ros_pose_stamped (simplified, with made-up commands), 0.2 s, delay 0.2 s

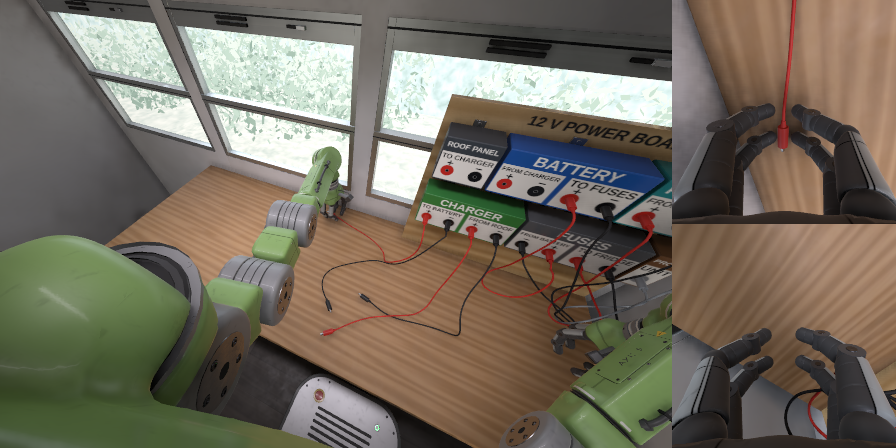R 414 -416 114, 0 0 -100, 76 65 0, 26, tips 19 -21 147, 18 21 147, -18 21 147, -18 -21 146. L 679 287 18, 3 -10 -99, -97 22 -5, 17, tips 18 15 147, 18 -18 147, -18 -16 147, -18 17 147. Base. Camera 105 31 701, 59 26 -76, 40 -92 0
right_pose: {position: {x: 0.4142, y: -0.4161, z: 0.1136}, orientation: {x: 0.418, y: 0.909, z: 0.000, w: 0.000}}
right_gripper: {position: 0.0260}
right_thumb: {thumb_x: 0.0186, thumb_y: -0.0210, thumb_z: 0.1467}
right_index: {index_x: 0.0184, index_y: 0.0211, index_z: 0.1465}
right_middle: {middle_x: -0.0184, middle_y: 0.0212, middle_z: 0.1466}
right_ring: {ring_x: -0.0184, ring_y: -0.0213, ring_z: 0.1464}
left_pose: {position: {x: 0.6794, y: 0.2873, z: 0.0179}, orientation: {x: 0.623, y: -0.780, z: 0.048, w: 0.018}}
left_gripper: {position: 0.0174}
left_thumb: {thumb_x: 0.0183, thumb_y: 0.0155, thumb_z: 0.1470}
left_index: {index_x: 0.0184, index_y: -0.0179, index_z: 0.1472}
left_middle: {middle_x: -0.0184, middle_y: -0.0165, middle_z: 0.1470}
left_ring: {ring_x: -0.0184, ring_y: 0.0169, ring_z: 0.1468}
base: {forward: 0.0000, left: 0.0000, turn_left: 0.000}

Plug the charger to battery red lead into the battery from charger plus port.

right_pose: {position: {x: 0.4143, y: -0.4162, z: 0.1135}, orientation: {x: 0.418, y: 0.909, z: 0.000, w: 0.000}}
right_gripper: {position: 0.0262}
right_index: {index_x: 0.0184, index_y: 0.0208, index_z: 0.1470}
right_middle: {middle_x: -0.0184, middle_y: 0.0209, middle_z: 0.1465}
right_ring: {ring_x: -0.0184, ring_y: -0.0212, ring_z: 0.1463}
left_pose: {position: {x: 0.6794, y: 0.2866, z: 0.0158}, orientation: {x: 0.623, y: -0.780, z: 0.048, w: 0.018}}
left_gripper: {position: 0.0000}
left_thumb: {thumb_x: 0.0183, thumb_y: 0.0058, thumb_z: 0.1471}
left_index: {index_x: 0.0184, index_y: -0.0086, index_z: 0.1472}
left_middle: {middle_x: -0.0184, middle_y: -0.0125, middle_z: 0.1472}
left_ring: {ring_x: -0.0184, ring_y: 0.0131, ring_z: 0.1469}
